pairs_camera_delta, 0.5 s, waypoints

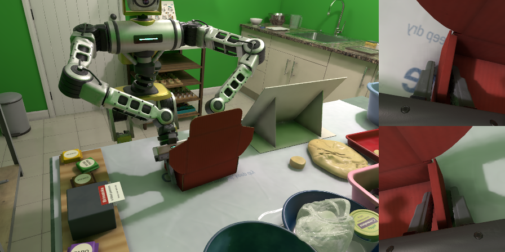R -35 174 885, 25 97 -4, -87 21 -44, 26. L 146 131 978, 25 97 -4, -87 21 -44, 22. Base. Camera 606, 3 -88 -48

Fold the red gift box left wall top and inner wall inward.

R: position x=-5 y=-32 z=-8 rotation rx=+0.0 ry=-0.6 rz=-0.3 grip=+13 | L: position x=-3 y=-18 z=-2 rotation rx=-0.1 ry=-0.1 rz=-0.2 grip=+19 | base forward=+0 left=+0 turn_left=+0.0
